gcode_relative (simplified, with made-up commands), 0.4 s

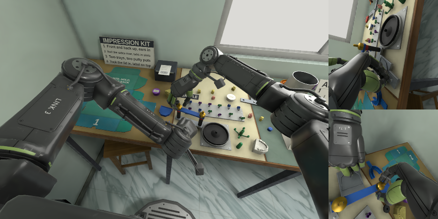R 511 18 96, 0 0 -100, -45 89 0, 26, tips 15 26 124, 24 67 125, 7 67 125, -10 40 66, -22 39 59. L 405 -3 26, 29 32 -90, -77 64 -2, 0, tips 10 -39 122, 22 -42 120, 7 -52 124, -10 -41 61, -22 -40 55. Base. Camera 98 13 561, 63 11 -77, 17 -98 0

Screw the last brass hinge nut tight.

T1 G91 G1 X-1.0 Y-0.1 Z-0.7 A-0.5 B0.5 C-6.2 S1.6
T1 M100 (thumb) 2.4 21.5 -6.1
T1 M100 (index) -0.9 -9.1 -1.9
T1 M100 (middle) -1.0 -9.4 -2.9
T1 M100 (ring) 0.0 0.2 -2.3
T1 M100 (little) 0.8 0.0 -2.2
